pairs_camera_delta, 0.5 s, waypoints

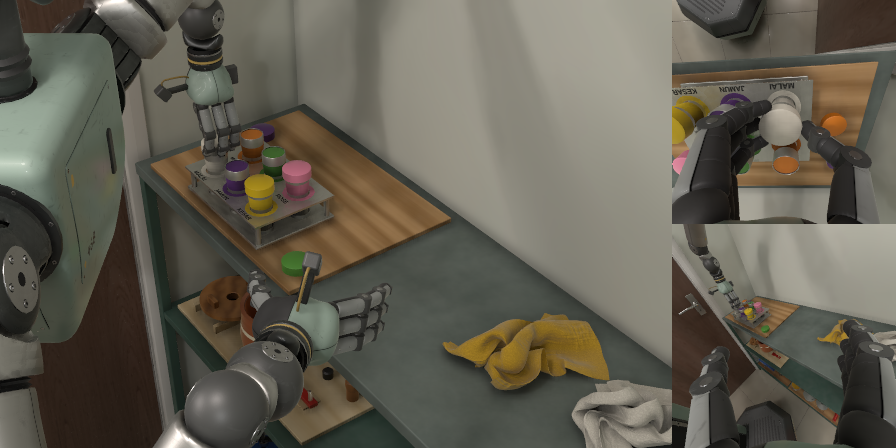R -21 82 1274, 21 -30 93, 96 23 -14, 126, tips 0 -75 145, 23 74 147, 0 74 147, -23 74 147. L -215 -148 1946, 3 83 55, -46 -48 75, 42, tips 0 27 144, 23 -22 145, 0 -33 147, -23 -24 146. Base. Camera 1122, -2 -81 -58

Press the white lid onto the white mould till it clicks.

R: position x=+0 y=+0 z=+0 | L: position x=+0 y=+3 z=+2 rotation rx=+0.3 ry=+0.3 rz=-0.4 grip=-15 thumb thumb_x=+0 thumb_y=-27 thumb_z=-11 index index_x=+0 index_y=+11 index_z=-3 middle middle_x=+0 middle_y=+26 middle_z=-7 ring ring_x=+0 ring_y=+14 ring_z=-4 | base forward=+0 left=+0 turn_left=+0.0
